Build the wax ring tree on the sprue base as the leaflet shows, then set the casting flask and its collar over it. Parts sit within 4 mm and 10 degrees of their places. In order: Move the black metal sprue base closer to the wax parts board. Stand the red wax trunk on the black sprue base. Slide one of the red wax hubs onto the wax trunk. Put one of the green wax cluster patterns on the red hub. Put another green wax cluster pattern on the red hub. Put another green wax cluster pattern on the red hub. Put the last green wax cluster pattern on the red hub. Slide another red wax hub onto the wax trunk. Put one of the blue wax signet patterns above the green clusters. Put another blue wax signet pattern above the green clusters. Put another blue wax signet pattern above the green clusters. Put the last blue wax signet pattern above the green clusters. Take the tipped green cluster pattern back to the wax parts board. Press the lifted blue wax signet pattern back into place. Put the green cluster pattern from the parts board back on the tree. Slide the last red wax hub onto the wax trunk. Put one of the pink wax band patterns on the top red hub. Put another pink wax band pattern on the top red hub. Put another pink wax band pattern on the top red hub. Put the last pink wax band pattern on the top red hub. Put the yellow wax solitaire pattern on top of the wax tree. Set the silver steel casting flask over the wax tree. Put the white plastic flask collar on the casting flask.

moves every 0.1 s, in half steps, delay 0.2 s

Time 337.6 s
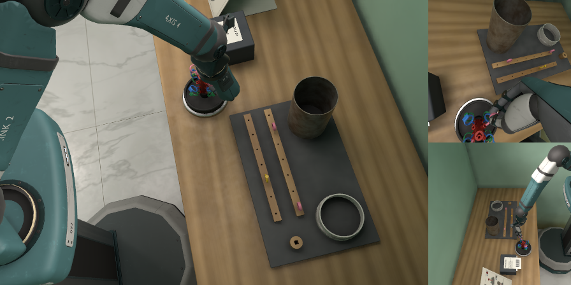C568 R489706366461580546558560445000t515540624i524553625m507551625e456572322

R496506500500506500500
R496508500
R496506500
R498506500
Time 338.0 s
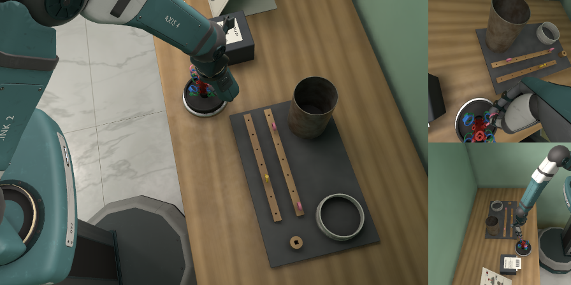C568 R489707366462580547556560443000t515540624i524553626m507551625e457573322

R498504500
R498502502
R498502502
R498502502
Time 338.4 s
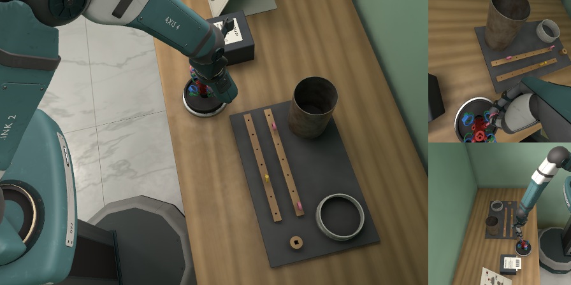C568 R488708366462580547556560443000t515540624i524553626m507551625e457573323

R500502502500498500500
R500500502
hold
hold
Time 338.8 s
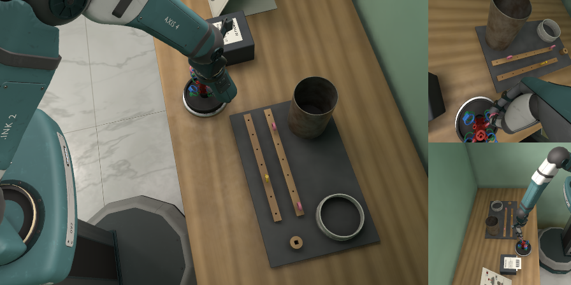C568 R488708366462580547557560444000t515540624i524553626m507551625e457574323

hold
R498502502t501508497i499497498m499495497
R498502504500496500500t501509497
R498502506t501510497i499496498m499494497
